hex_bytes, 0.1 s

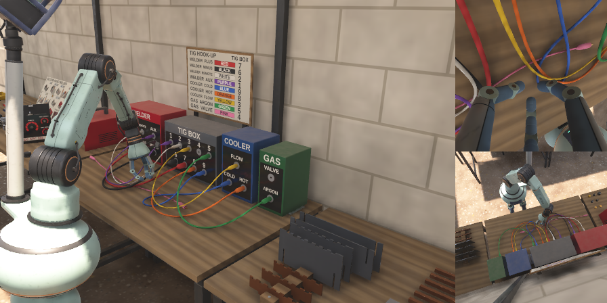R -345 697 1673, 28 94 -19, -3 -18 -98, 26, tips 0 -21 147, 18 10 146, -18 10 146. Base. Camera 782, 0 33 94, 100 -1 0

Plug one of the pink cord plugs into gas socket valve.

8047CC81A7E17E97E5D398008107F67E57F27F981B7F27F9800800800
